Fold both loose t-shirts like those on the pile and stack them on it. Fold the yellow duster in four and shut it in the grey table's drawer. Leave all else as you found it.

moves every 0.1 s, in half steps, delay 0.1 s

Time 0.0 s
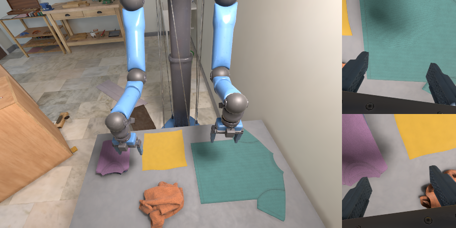C548 R439672346500600500600500494094e446619425 L549658350500600500600500494094e555623426

hold
B502502501
B507508504
B513515508
B518522512
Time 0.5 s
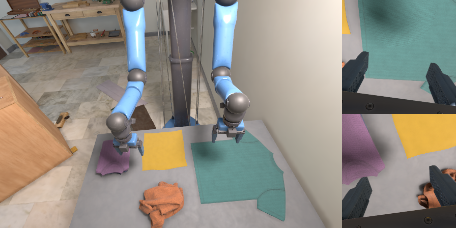C548 R445672341500600500600499496094e450619422 L555657347500600500600499496094e559623423

B523528516
B527533518
B529535519
B528535519
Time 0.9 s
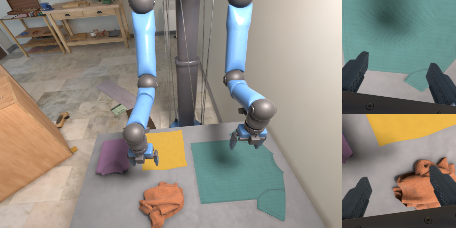C548 R465672327500600500600500501094e467619407 L575658338500600500600500501094e575623414

B527533518
B524530516
B520525514
B515518511
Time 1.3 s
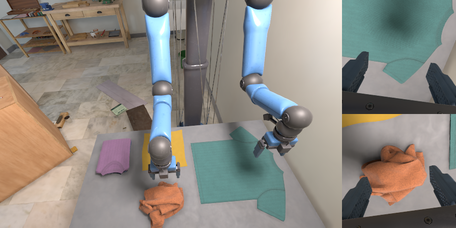C548 R487672314500600500600500506094e484619394 L595658330500600500600500506094e592623406

B509511506
hold
hold
hold
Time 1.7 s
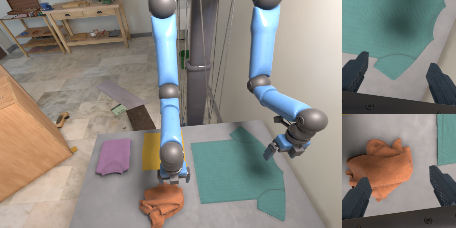C548 R491672311500600500600500507094e488619391 L600658328500600500600500507094e596623405

hold
hold
hold
R503502497
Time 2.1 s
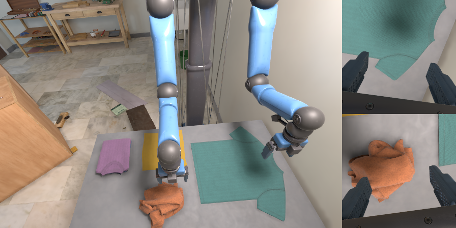C548 R491672311500600500600500507094e488619391 L599658329500600500600500507094e595623405

R499512501e500512500 L500512500e500512500
R497528503e500530500 L497528503e500530500
R497542503e500542500 L497542503e500542503
R500548500e500542500 L500548500e500544503
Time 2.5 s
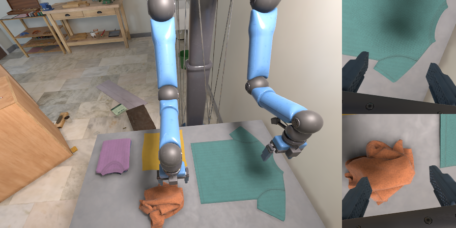C548 R490678312500600500600500507094e488625391 L599664329500600500600500507094e595629405

R501548499e500542500 L501548499e500542503
R503544500e500542500 L501544499e500542500
R501532501e500542500 L500532500e500540497
R499514501e500528500 L499514501e500528497
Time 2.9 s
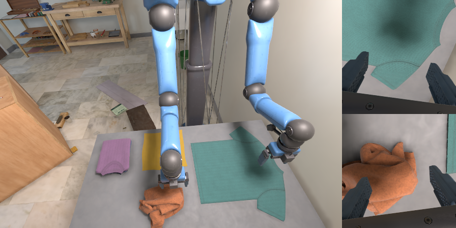C548 R491688311500600500600500507094e488634391 L599674329500600500600500507094e595638405

R499502501
hold
hold
hold
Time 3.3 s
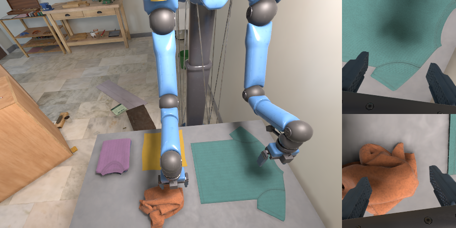C548 R491688311500600500600500507094e488635391 L599674329500600500600500507094e595639405

R508500515497500500460 L502502514500506500460
R514500530494500500460 L500502530500514500460
R522500548492500500460 L500502535500518500460
R525498558489500499460 L499500523
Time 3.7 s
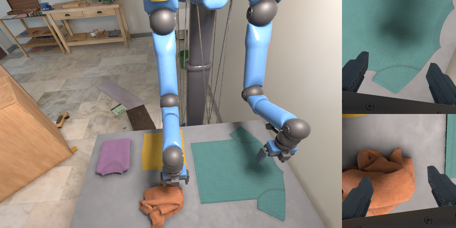C548 R493688317500600496600500507074e488640399 L599675333500600500600500498094e595641409

R518500541493500498464
L500500500500500500460
R500502497 L500502497500500500466
R500502497501500501500
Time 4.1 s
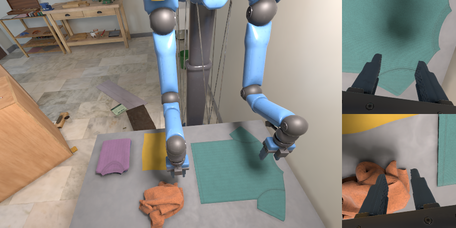C548 R496688323501600493600500507038e489642405 L599674334500600500600500497041e595641410

hold
hold
hold
R499498501
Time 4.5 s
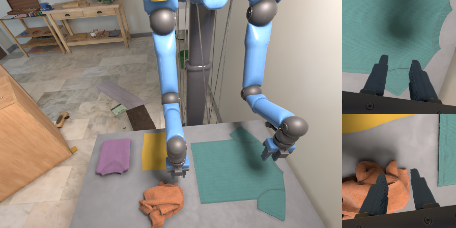C548 R496688322500600493600500507038e489642405 L599675334500600500600500497036e595641410

hold
R497500500
hold
L499500501
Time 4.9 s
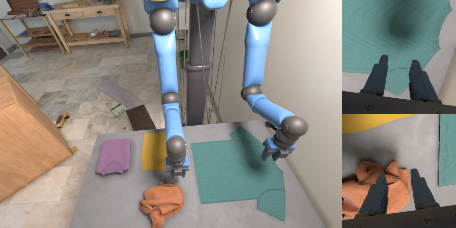C548 R495688322500600493600500507038e489642405 L599675334500600500600500497036e595641410

hold
hold
R509500510497500500500 L499508511500508500500
R520502522492500500500 L500520521500516500500
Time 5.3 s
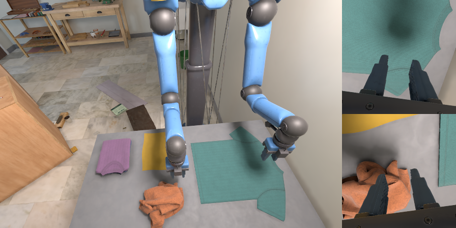C548 R496688323500600492600500507038e489643406 L599675335500600500600500494036e595642411

R529506536487500498500 L501532534500522500500
R536506546485500498500 L499538544500528500500
R537506550483502499500 L499540550500532500500
R534506547483500499500 L499536547500532500500
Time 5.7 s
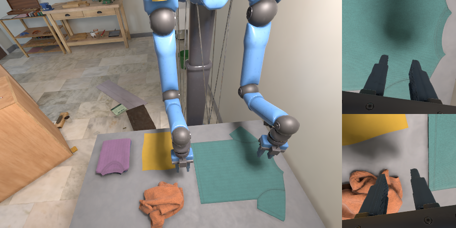C548 R503689332501598481600500506038e489647421 L598683344500600500597500474036e595646421

R527506543486500499500 L499530547500532500500
R525508540489500499500 L498524545500530500500
R522508539490500498500 L498520545500530500500
R519506542490500498500 L499516547500532500500
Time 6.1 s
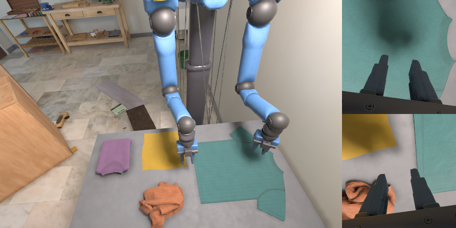C548 R509691342502596472600500506038e487649434 L598689354500600500588500452036e594648432

R518504541489500499500 L499514550500532500500
R518504541489500499500 L499512550500532500500
R516504539490500498500 L499510547500532500500
R515504538492500500500 L499510547500530500500
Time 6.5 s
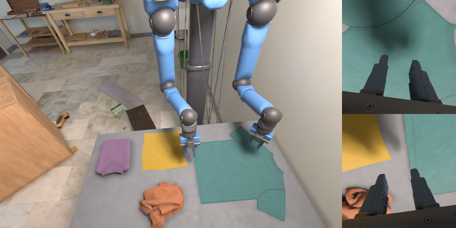C548 R512692351503593464600500506038e484649446 L598692365500600500573500432036e594649443

R515506538490500501500 L499510547500530500500
R514506536489500499500 L499508547500532500500
R514506536490500498500 L497508548500532500500
R512506535490500498500 L497508548500530500500
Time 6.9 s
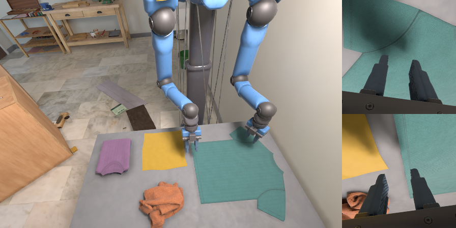C548 R516693359503590457600500506038e478648455 L597694375500600499555500416036e593649454

R512506535489500499500 L499510547500530500500
R514508533489500499500 L498510545500532500500
R512510532492498500500 L498514545501532499500
R513512529492498500500 L499516544501532499500
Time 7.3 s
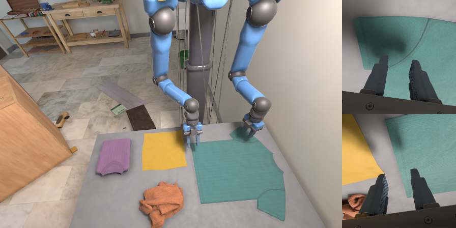C548 R518695366503587450600500506038e471646461 L597696385500600500533500406036e593648465

R513514529490500498500 L499518544500532500500
R514516528490500498500 L499520544500530500500
R514522528492500500500 L498528545500526500500
R514532525493500501500 L498534540500522500500
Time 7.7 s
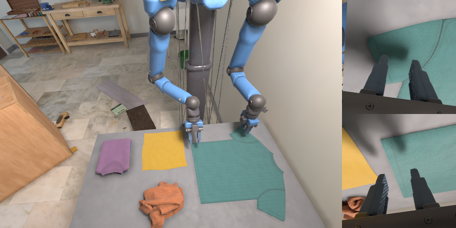C548 R521699372504583444600500506038e464644463 L596701395500600500511500401036e592645475

R512542519 L498538531
R508544512499500499500 L500538521
R504528504 L499524511
hold
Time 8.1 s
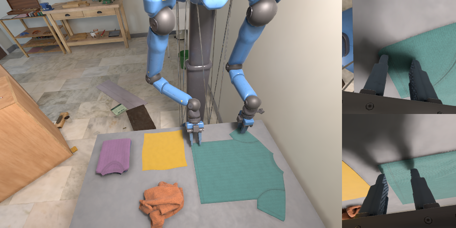C548 R523707375504582442600500506038e462644461 L596709400500600500506500400036e592643480

R501500501
L500500500
hold
R500502500 L500502500
R500504500 L500504500
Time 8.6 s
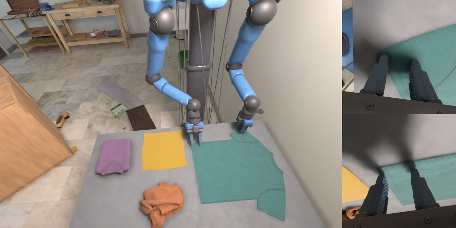C548 R523707375504582443600500506038e462644461 L596709400500600500506500400036e592643480

R500506500 L500504500
R500506500 L500504500
R500504500 L500506500
R500504500 L500506500
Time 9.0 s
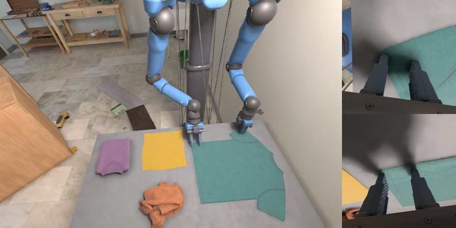C548 R523708375504582442600500506038e462644461 L596710400500600500506500400036e592643479

R500506500 L500504500
R500506500 L500506500
hold
R500506500500500500493 L500504500500502500494
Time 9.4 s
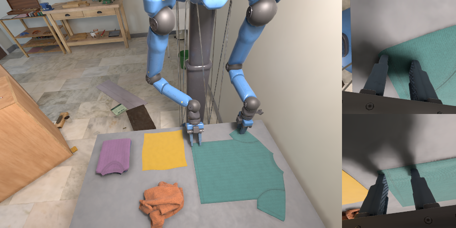C548 R523708375504581442600500506038e462644461 L596710400500600500506500400036e592643479

hold
R500506500503500500500
R500504500503500500504
hold
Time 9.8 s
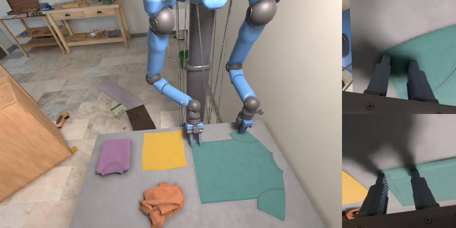C548 R523708375504582442600500506038e462644461 L596710400500600500505500400030e592643479

hold
hold
R499506499
R500506500500500500495 L500506500500500500496
L501504499
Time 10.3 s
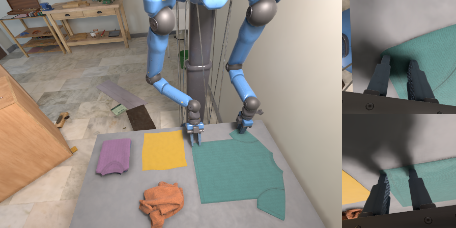C548 R523708375504581442600500506032e462644461 L596710400500600500505500400030e592643479

R501504499501500499490 L500504497500500500490
L502506496500498500490
R503506500501500501495 L502504496500498500493
L502504496500500500500
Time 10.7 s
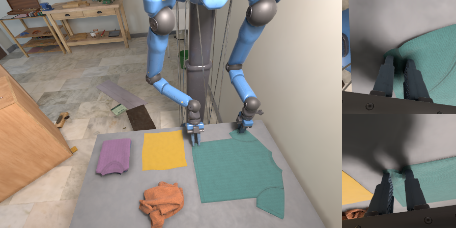C548 R524708375504581442600500506018e462644460 L596710399500600500506500400016e592644479

R503504500501500499496 L500506494500500500496
R503506500 L500506494500500500500
R503506500500500500495 L502506496500500500496
R503504500 L500504494
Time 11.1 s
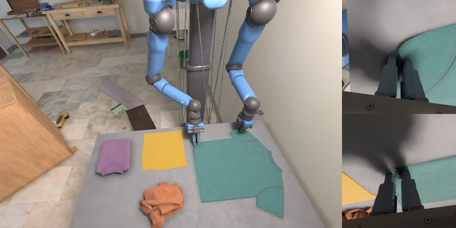C548 R524708376504581442600500506008e462644460 L596710399500600500506500400007e592644478

R503506500503500500497 L500506494500500500497
hold
R503506500 L502506496
R503504500
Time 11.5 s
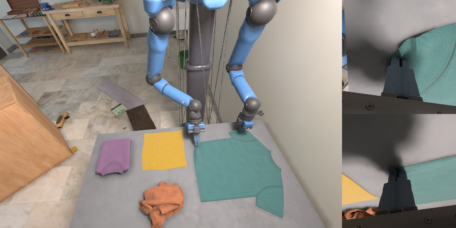C548 R525708376504582442600500506003e463644459 L596710398500600500506500400002e592644477

R503506500 L502506496
R504506499 L500506494
L500506494
L502506496
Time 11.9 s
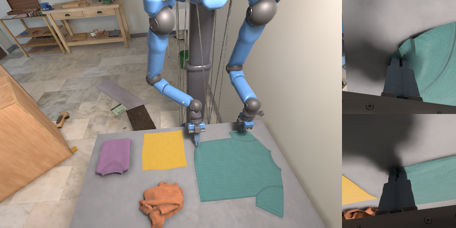C548 R525708376504582442600500506003e463644459 L596710397500600500506500400002e592644477

hold
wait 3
R501500499503500500500 L502496493
R502492496506500500500 L502482487
R501482489510500499500 L502468482
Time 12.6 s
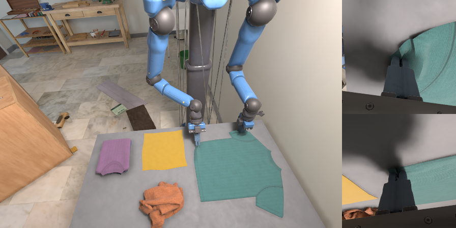C548 R525708376503582443600500506003e463645459 L596709396500600500506500400002e592645476

R501476486513500499500 L501458477
R502474485514500501500 L502456472
R501476483515500502500 L500458467
R501478480515500502500 L502462463
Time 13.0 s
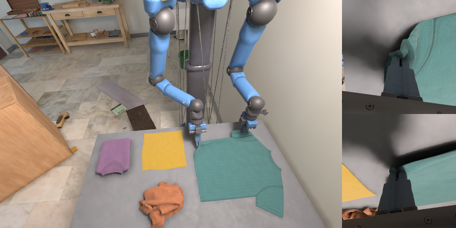C548 R526703372503587452600500506003e469646458 L596700391500600500506500400002e592647470

R501480477517500501500 L504464459
R501482475518500500500 L504468456
R501484475520500501500 L502474455
R501486475518500502500 L501478453503500500500
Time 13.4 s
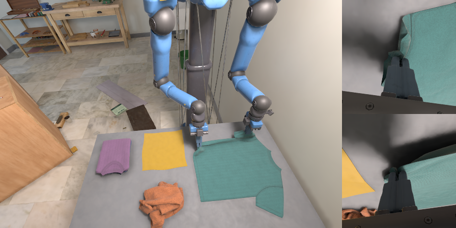C548 R526699367503593464600499506003e477648451 L597693382500600500506500400002e593649459

R501488475520500501500 L501480450
R502492472521500503500 L503486449
R503494470521500503500 L504492448
R502498472523500501500 L503498446503500500500
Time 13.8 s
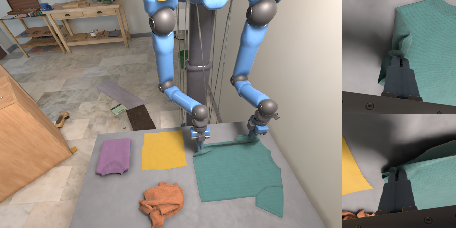C548 R527696361501598480600500506003e486649440 L598689369500600501506501400002e593649446

R501502475523500501500 L501502448
R503502473523500501500 L503506449503500500500
R500504473523500501500 L503510449506500500500
R501506475524500503500 L503514452506500500500
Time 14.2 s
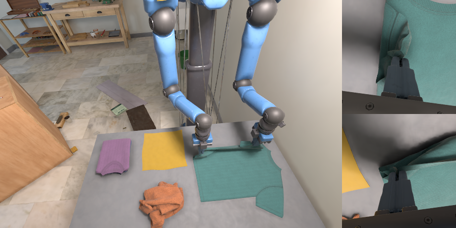C548 R527697355501600496600499506003e492648427 L599690359500600504506504400002e594648433

R503508476525500501500 L502518455508500500500
R501512477525500501500 L502524458511500501500
R500516479525500501500 L502530460511500501500
R501518480525500501500 L502534463514500501500
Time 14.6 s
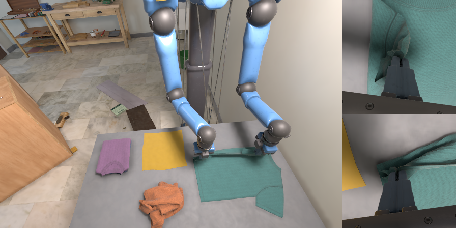C548 R527699350499599515600500506003e497645413 L599695349499599512506512401002e595645420

R502520485525500501500 L502534466517500501500
R501522486525500501500 L502536472521500500500
R501522489524500503500 L501538475523500501500
R500518492520500501500 L501532480520500501500
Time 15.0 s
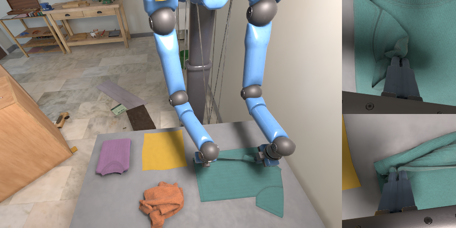C548 R528705346498593536600500506003e501638399 L600704342498596528506528404002e596639404

R500512494514500501500 L501524489513500499500
R499506499 L500512497506500500500
hold
hold
